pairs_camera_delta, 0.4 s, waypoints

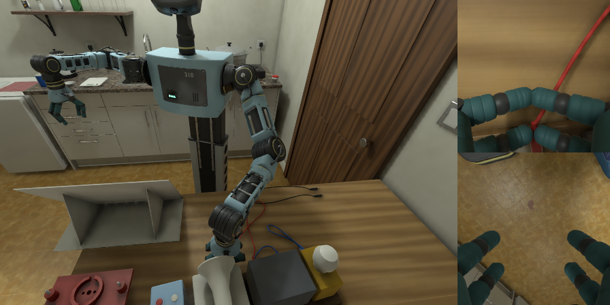R -693 -156 903, -2 79 61, -49 52 -70, 64, tips 19 -40 131, 19 40 131, -19 40 131, -19 -39 131. L -13 336 650, -3 76 65, 100 -3 8, 0, tips 19 4 110, 19 -7 110, -19 -8 108, -19 8 108. Base. Camera 697, 2 -79 -61

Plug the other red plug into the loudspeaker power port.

R: position x=+0 y=+0 z=+0 rotation rx=+0.1 ry=+0.0 rz=+0.0 grip=+1 thumb thumb_x=+0 thumb_y=+0 thumb_z=+0 index index_x=+0 index_y=+0 index_z=+0 middle middle_x=+0 middle_y=+1 middle_z=+0 ring ring_x=+0 ring_y=+0 ring_z=+0 | L: position x=+3 y=+7 z=-10 rotation rx=-0.1 ry=+0.0 rz=+0.0 thumb thumb_x=+0 thumb_y=-1 thumb_z=-2 index index_x=+0 index_y=+3 index_z=-3 middle middle_x=+0 middle_y=+0 middle_z=+0 ring ring_x=+0 ring_y=-1 ring_z=-1 | base forward=+0 left=+0 turn_left=+0.0
